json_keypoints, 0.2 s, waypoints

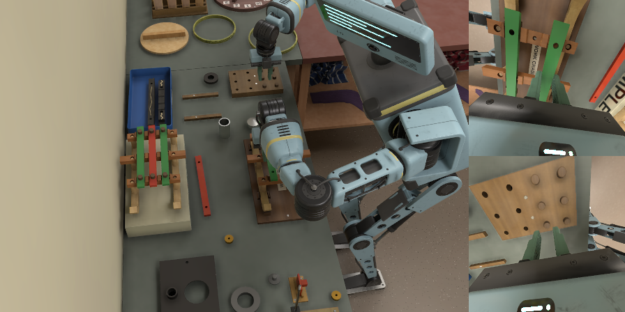R 391 -371 67, 0 0 -100, -100 0 0, 25. L 441 57 115, -1 1 -100, 100 1 -1, 21. Base. Camera 661 1140 1459, -6 -63 -77, -99 12 -2
{"right": {"points": [391.1, -371.4, 186.5, 413.0, -370.9, 66.5, 368.2, -371.0, 66.6]}, "left": {"points": [441.9, 56.4, 234.8, 461.7, 57.4, 114.7, 420.8, 57.1, 114.9]}, "base": [0.0, 0.0, 0.000]}

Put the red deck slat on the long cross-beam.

{"right": {"points": [390.7, -372.3, 177.5, 412.6, -371.8, 57.5, 367.7, -371.9, 57.6]}, "left": {"points": [441.8, 56.5, 227.3, 451.3, 57.3, 107.2, 431.3, 57.2, 107.3]}}
